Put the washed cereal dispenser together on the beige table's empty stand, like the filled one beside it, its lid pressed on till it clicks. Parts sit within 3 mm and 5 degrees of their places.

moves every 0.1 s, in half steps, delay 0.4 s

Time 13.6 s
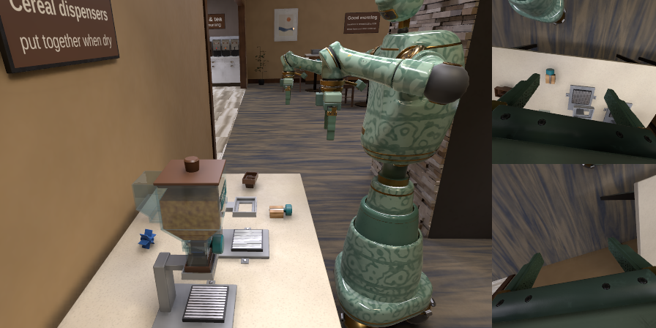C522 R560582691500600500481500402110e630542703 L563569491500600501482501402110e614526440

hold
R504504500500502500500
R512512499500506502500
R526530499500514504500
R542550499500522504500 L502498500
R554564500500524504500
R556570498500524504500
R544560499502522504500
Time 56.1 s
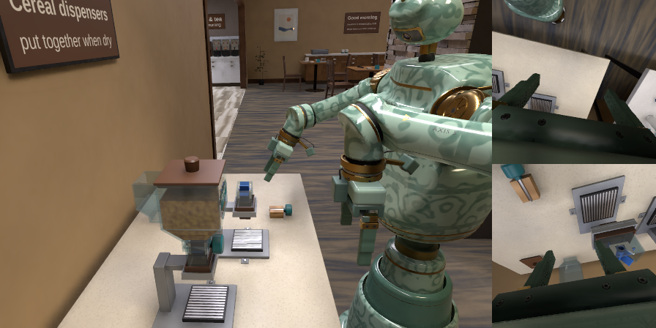C522 R517607499453588503494500400068e562574566 L546586376501600501493501400110e603535330

R550586551499498492500
R536568536499498492500
R521546522
R509522509
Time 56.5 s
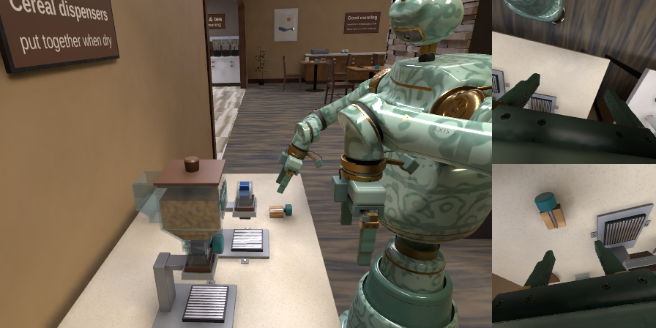C522 R529625512459591502494500400068e577580578 L546586376501600501493501400110e603535330

R504508502
hold
hold
hold
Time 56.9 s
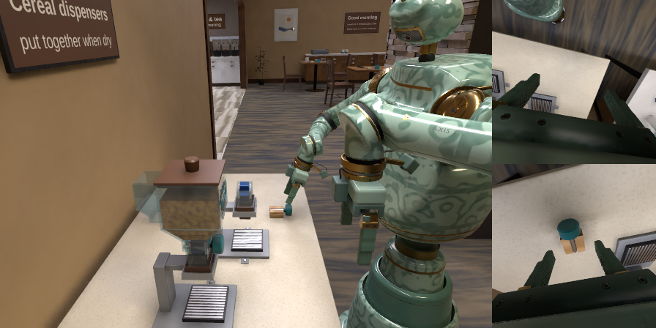C522 R536639520463593502495500400068e588582584 L546586376501600501493501400110e603535330

hold
hold
R498498500
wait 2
R502500500500500498500
R502502500
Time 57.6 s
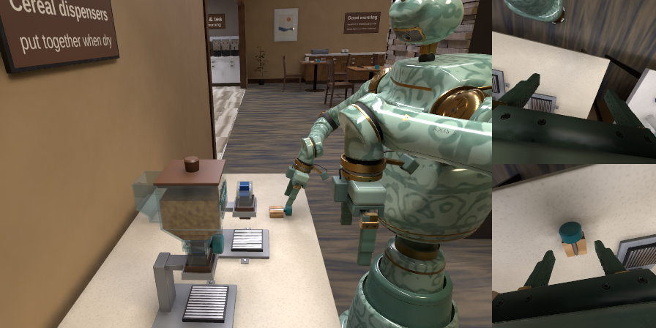C522 R537641521464593502495500400068e588583585 L546586376501600501493501400110e603535330

R500516502
R500532504
R502546502500502500500
R502550502
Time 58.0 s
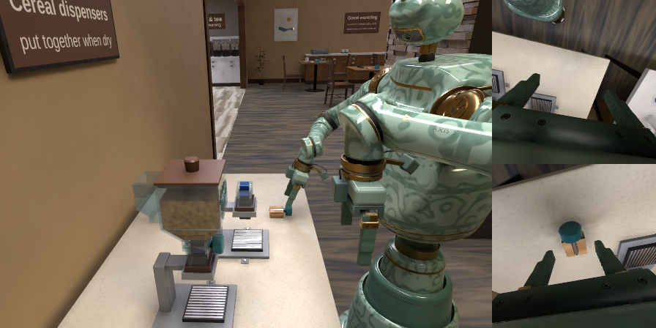C522 R537640521464593502495500400068e588583584 L546586376501600501493501400110e603535330

R502548500
R502538500
R500522500
R500506500
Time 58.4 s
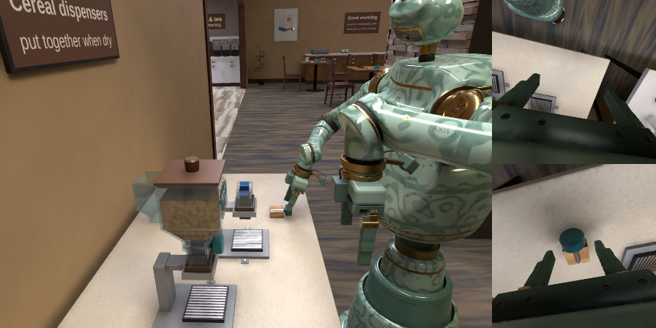C522 R537646521465593502494500400068e589585584 L546586376501600501493501400110e603535330

hold
hold
R500498500500500500464
hold
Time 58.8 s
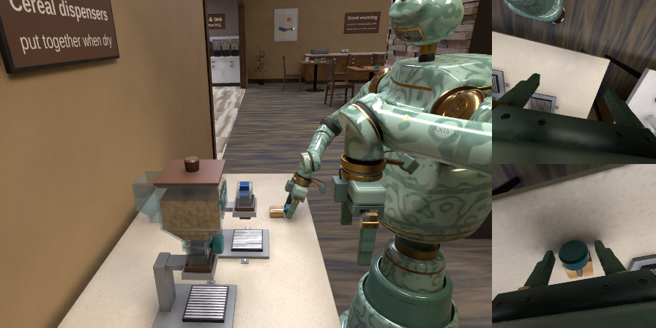C522 R537654521464593502494500400068e590588582 L546586376501600501493501400110e603535330

hold
hold
hold
hold
R500486500
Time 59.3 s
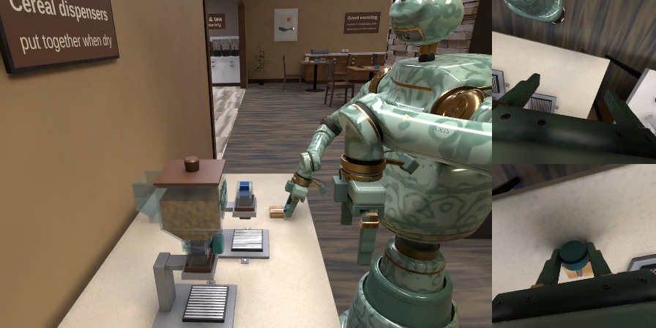C522 R537654521464593502494500400043e590588582 L546586376501600501493501400110e603535330

R500470500
R495444493
R490422481
R487408471e457480491
R484404466e448476484
R482404464
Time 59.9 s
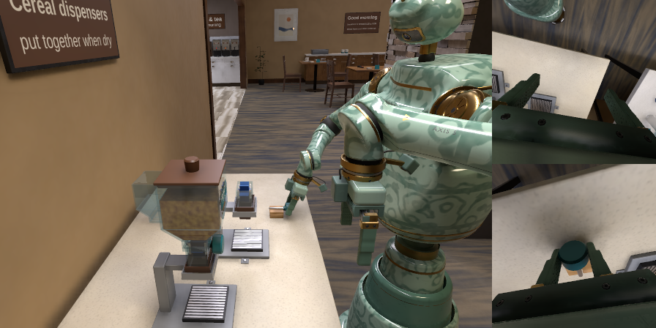C522 R537653521464593502494500400043e590587582 L546586376501600501493501400110e603535330

R480404464500502500500
R480404464
R482406462
R482410462
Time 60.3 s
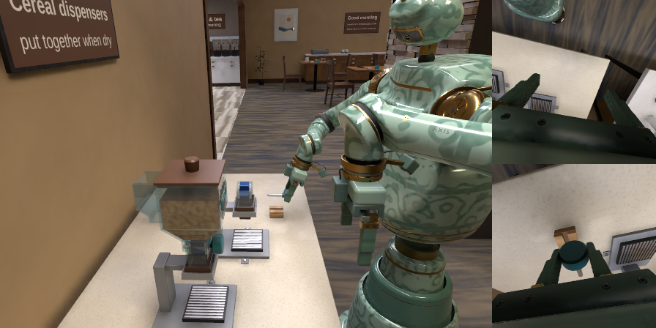C522 R534634516464593502494500400043e583583581 L546586376501600501493501400110e603535330

R482418464
R485442474
R490466481
R497486490
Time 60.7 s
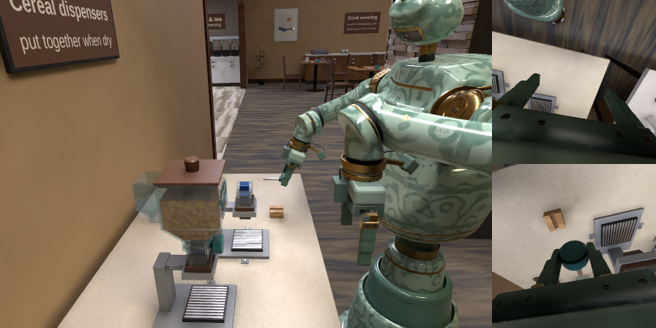C522 R530614508464593502493500400043e570576575 L546586376501600501493501400110e603535330

hold
hold
hold
hold
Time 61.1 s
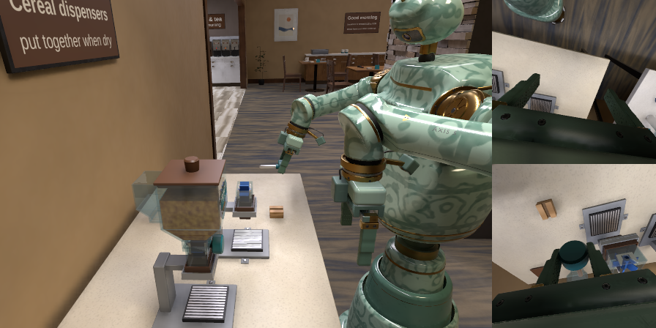C522 R527602502464593502493500400043e561566570 L546586376501600501493501400110e603535330

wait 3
R498506484
R498514466
R495522440
R495528422e472524429
R494530412500498502500e474530416
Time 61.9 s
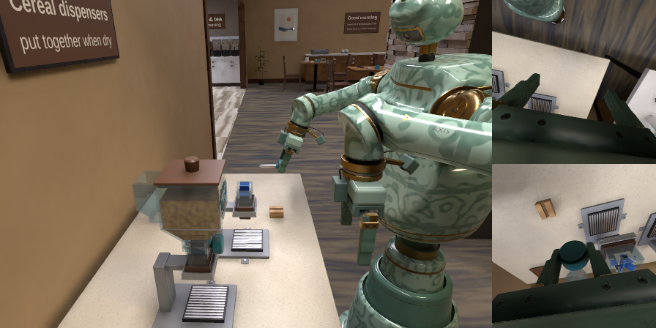C522 R527601502464593502493500400043e560566569 L546586376501600501493501400110e603535330

R494530414
R492524430
R488518449
R483510472498498500500
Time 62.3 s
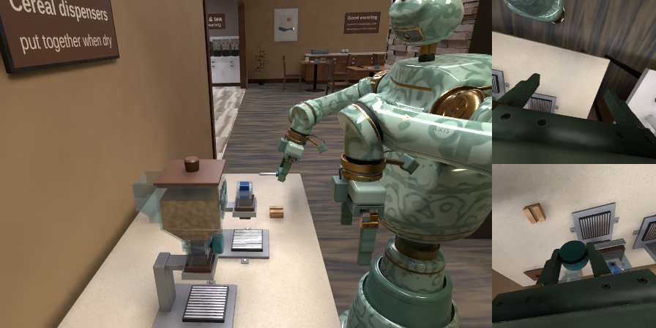C522 R526605493465593502493500400043e556569559 L546586376501600501493501400110e603535330

R481504490
R480500500
R478500502
R474500501
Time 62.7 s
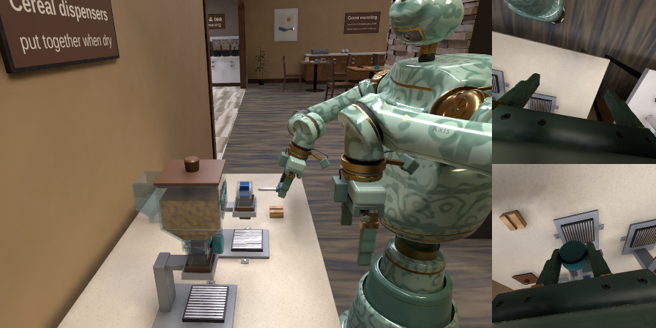C522 R524611476464593503494500400043e553573545 L546586376501600501493501400110e603535330

R468498502
R458500505
R454500505
R460500505
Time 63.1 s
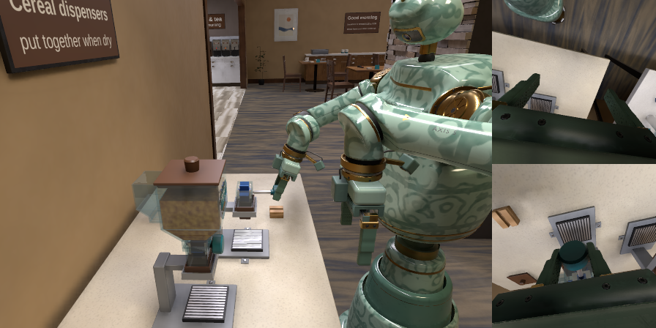C522 R520612475464593502494500400043e553574543 L546586376501600501493501400110e603535330

R470500503
R476502503e501506492
R482502502
R490502501
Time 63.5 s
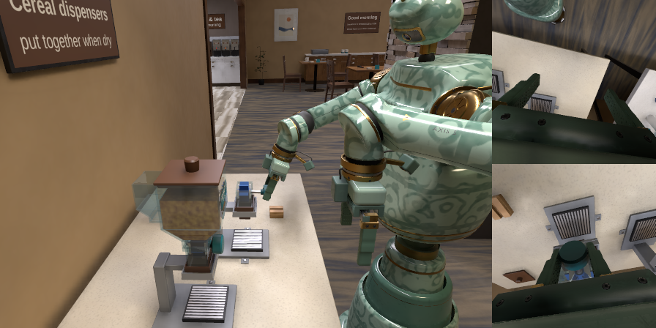C522 R513612475464593502494500400043e552573542 L546586376501600501493501400110e603535330

hold
hold
hold
R496502502500500500518
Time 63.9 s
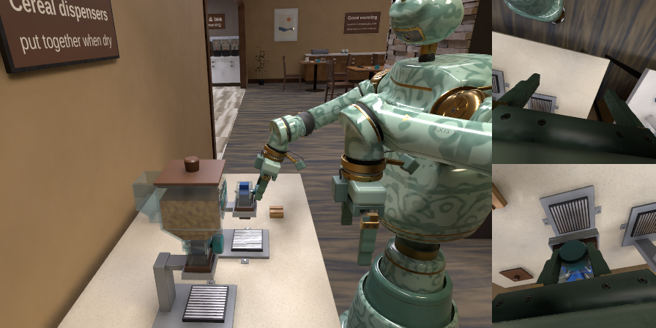C522 R506612475464593502494500400043e552574540 L546586376501600501493501400110e603535330

hold
hold
R500500500
hold
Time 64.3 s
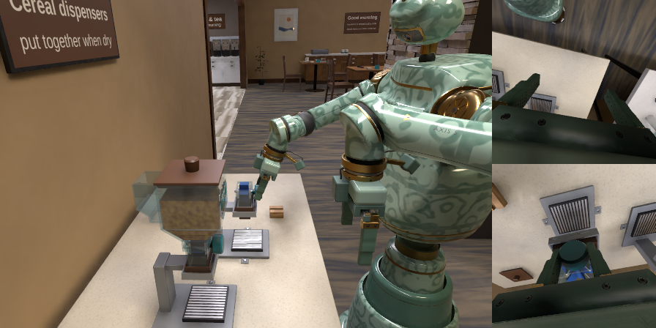C522 R506611475464593502494500400043e552574540 L547586376500600501493501400110e603535330

hold
hold
R508484499
R516468498
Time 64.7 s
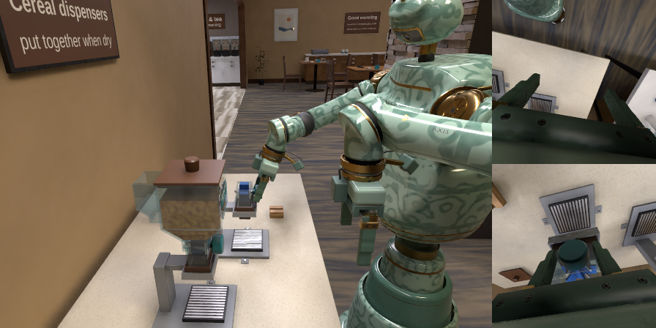C522 R505612476464593502494500400061e552574540 L546586376501600501493501400110e603535330

R524452499500496502500
R525444505502492502500
R512450521502482500500
R494462537500470500469
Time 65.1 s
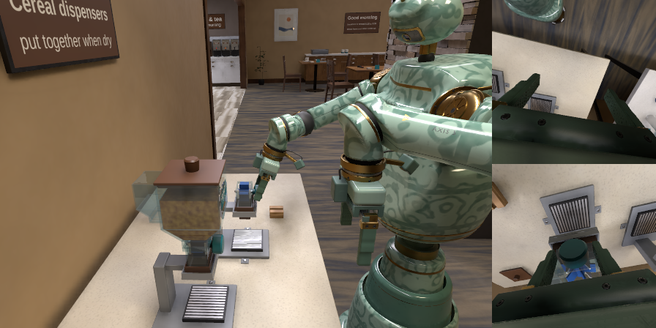C522 R506610476464593502494500400061e552573541 L546586376501600501493501400110e603535330

R482476552498464500500
R473484561500462500500e524518556
R469490566500462500500
R465494566500462502500
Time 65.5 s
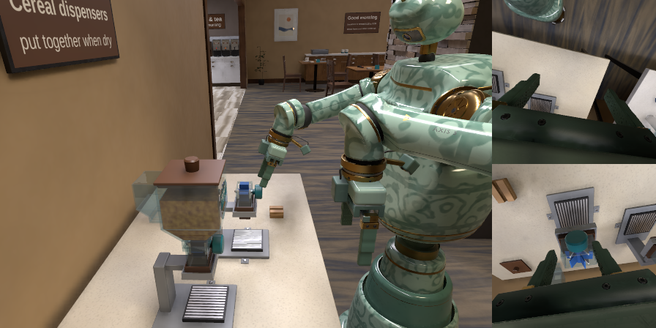C522 R510600478464593499504500400061e550568544 L546586376501600501493501400110e603535330

R464494569500460502500
R464498571500460502500
R462498571500462502500
R462502573500462502500
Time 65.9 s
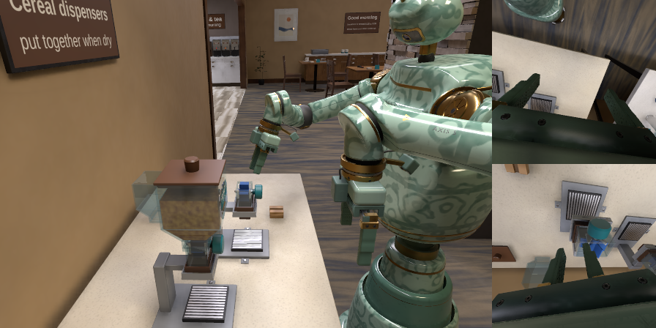C522 R504597491465593488531500405030e555570555 L546586376501600501493501400110e603535330

R464502571500462502500
R464504569500462502500
R465506566500462502500
R467510564500462502500e500500498
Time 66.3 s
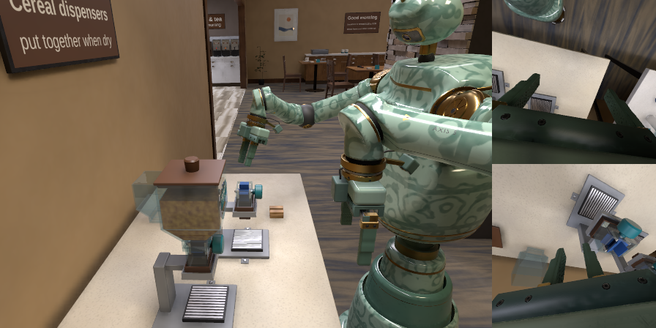C522 R497596503468593480553500415030e560572564 L546586376501600501493501400110e603535330

R469514560498462502500
R475518549500464500500
R484518532500472502500
R492516517500482502500
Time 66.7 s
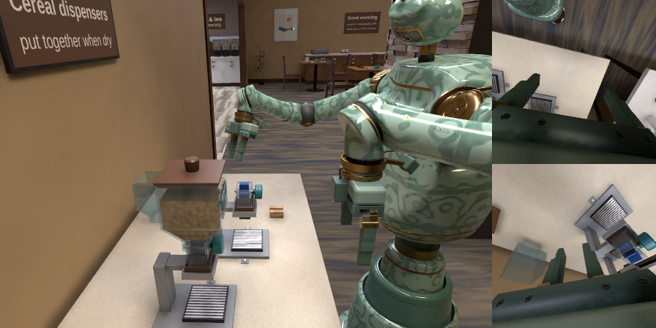C522 R488597519476592471577500436030e562571568 L546586376501600501493501400110e603535330

hold
R500502502502498500500
hold
hold
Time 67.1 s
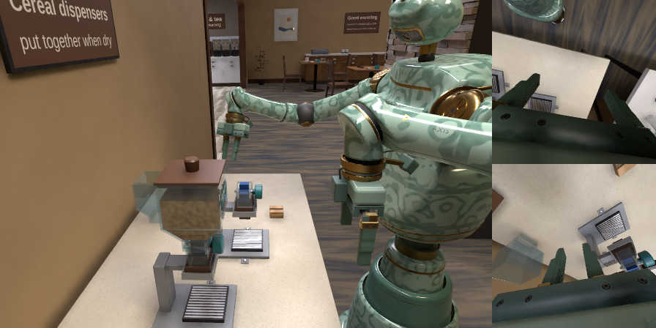C522 R484601528482592465589499454030e560571566 L546586376501600501493501400110e603535330

hold
B502497503
B506492508
B511485514
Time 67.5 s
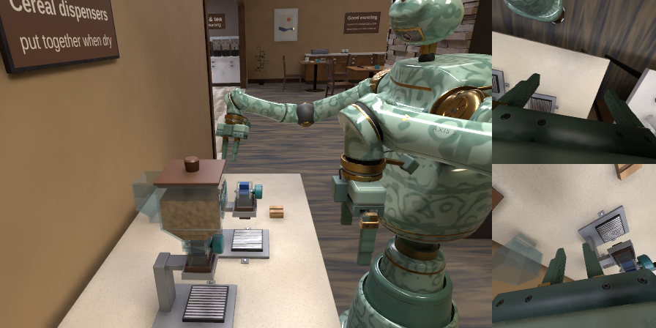C522 R483602529483592465590500457030e560571565 L546586376501600501493501400110e603535330

B515480519
B518475524
B521471528
B525466533
B527464535
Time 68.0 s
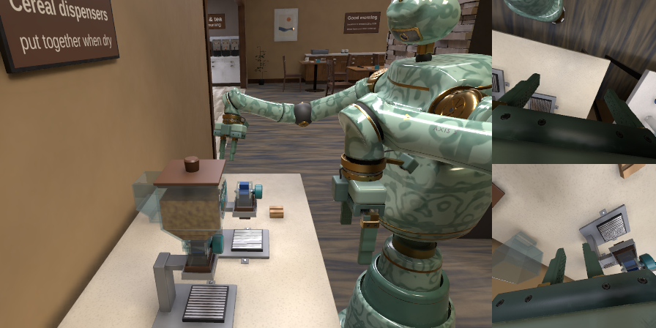C522 R480602528484592465591500459030e556571567 L546586377500600501495501400110e604535333

B529462537
B530461538
B530461538
B528463536
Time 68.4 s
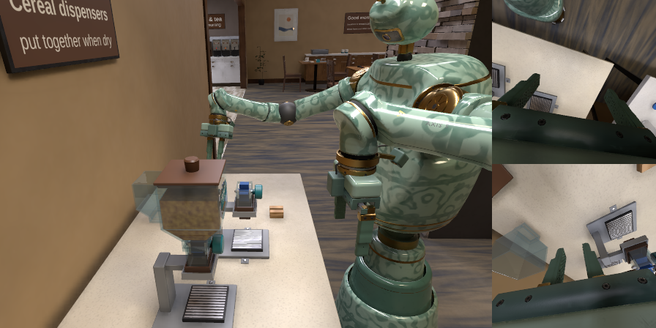C522 R468602528487592464594500466030e540571573 L546586383500600501503501400110e606535343

R502498500 B527464535
B525467532
B522471528
B518476524
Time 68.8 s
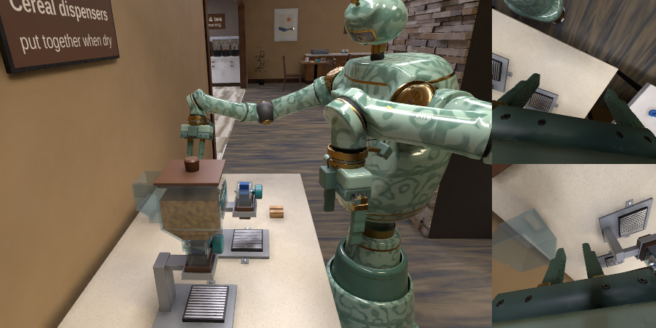C522 R452602527490592463597500475030e518571578 L544586389500600501513501401110e609535357

B514480520
B510486514
B506492507
hold
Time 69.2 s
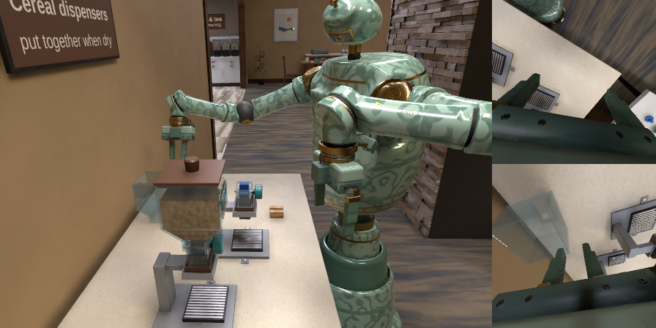C522 R436602524495592462599500486030e498571582 L541586397500600501523501403110e609535370

hold
hold
hold
hold
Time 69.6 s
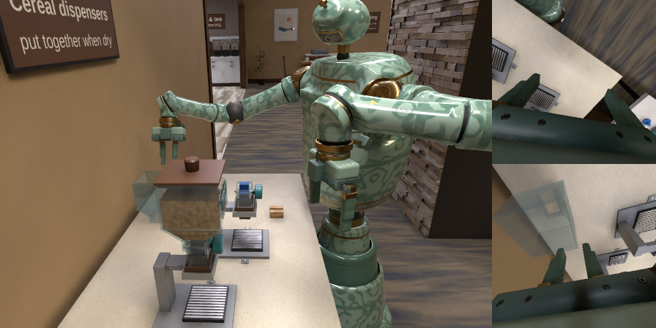C522 R429602522496592461599500490030e489571582 L540586399500600501528501404110e609535376

hold
hold
R502514498
R501528494
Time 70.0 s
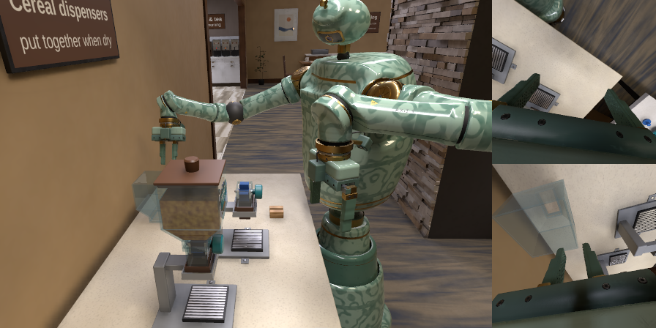C522 R430602522496592462599500490030e489571582 L541586399500600501528501404110e609535376

R501536492498498500500
R501532492
R502520496
hold
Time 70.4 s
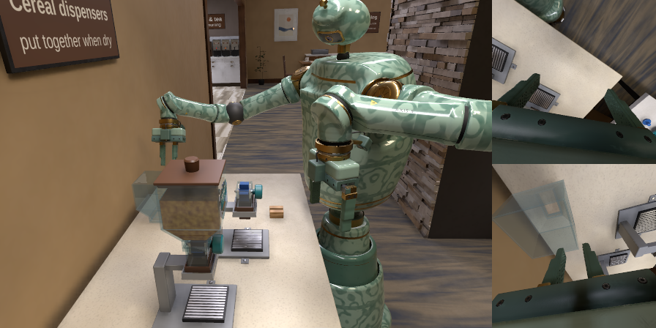C522 R430604521496592462599500490030e489571582 L541586399500600501528501404110e609535376

hold
hold
hold
hold
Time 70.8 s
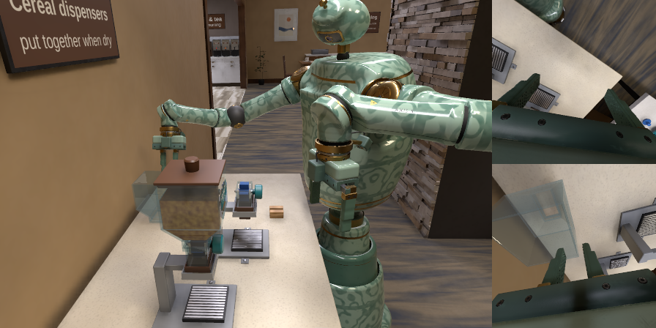C522 R430609520496592461600500491030e491574581 L541586399500600501528501404110e609535376

R502498500
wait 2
R500498502
hold
R500500500
R502514502
R502530504
R502544504500502500500
R502548502
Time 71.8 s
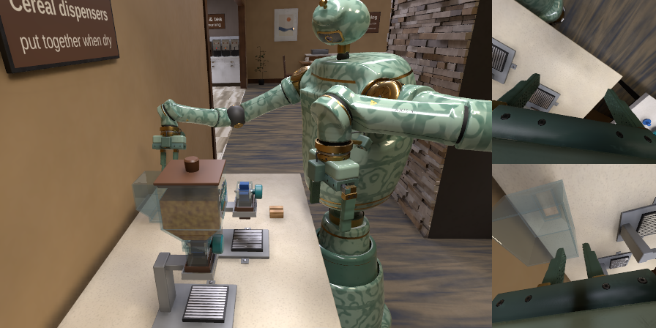C522 R430609520496592461600500491030e491574581 L541586399500600501528501404110e609535376

R500546500
R500538500
R500520500
R502506502
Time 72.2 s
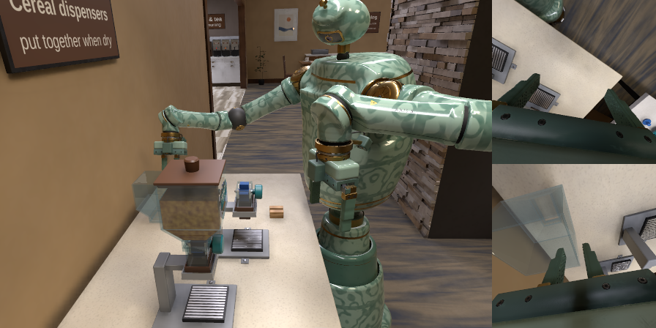C522 R430615521496592461600500490030e492577581 L541586399500600501528501404110e609535376

hold
hold
R500498500500500500470
hold
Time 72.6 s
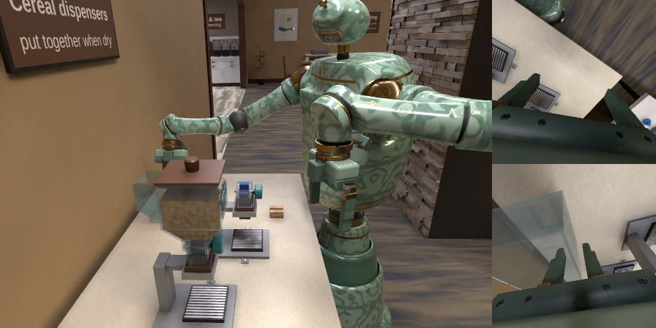C522 R430622521496592461599500490030e493580580 L541586399500600501528501404110e609535376

hold
hold
hold
hold
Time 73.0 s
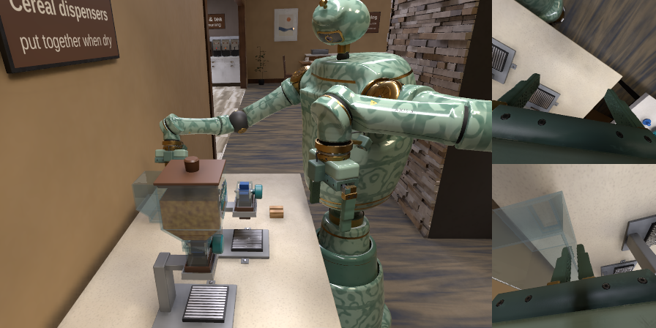C522 R430622521496592461599500490003e493580580 L541586399500600501528501404110e609535376

R502482500
R506464497
R521436488
R541416475500498502500
R556408465
R564412461500498500500
R569414456
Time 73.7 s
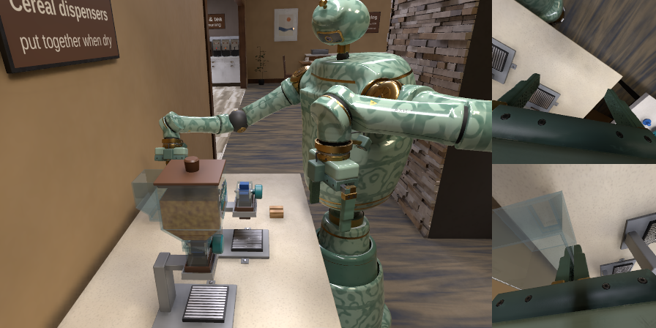C522 R430619520497592461599499490003e493579581 L540586399500600501528501404110e609535376

R571416456
R573418455498496500500
R575420455
R577420453
